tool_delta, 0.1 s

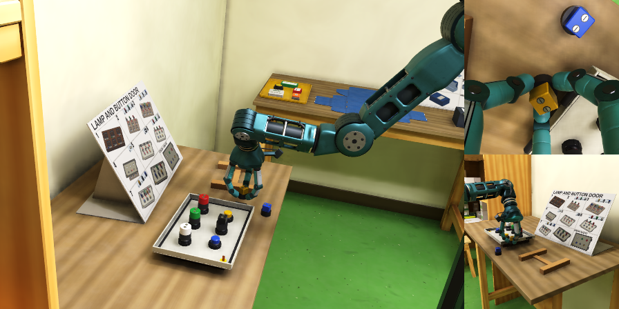R 91 641 1149, 0 100 0, -27 0 -96, 22, tips 0 -17 151, 18 10 151, -17 10 152. Base. Camera 696, 4 42 91, 100 -9 0

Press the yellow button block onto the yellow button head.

R500500495500500500485t500525485i469482478m531482477 B500500500
